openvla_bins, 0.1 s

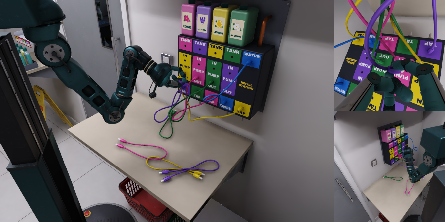R 68 -118 1006, 78 26 57, -29 -66 69, 23, tips 0 29 106, 14 8 150, -12 7 149. Base. Camera 1713, -2 -83 -56

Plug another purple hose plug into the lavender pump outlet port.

148 130 118 135 140 137 13 128 128 128 128 128 128 128 128 128 128 128 128
